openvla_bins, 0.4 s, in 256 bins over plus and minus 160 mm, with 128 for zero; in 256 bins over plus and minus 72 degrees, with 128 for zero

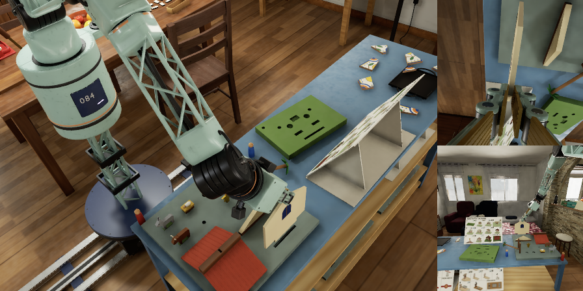R 176 131 995, 51 24 83, -69 -47 56, 7. Camera 1064, -11 -69 -72

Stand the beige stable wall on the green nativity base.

146 75 148 128 122 124 1
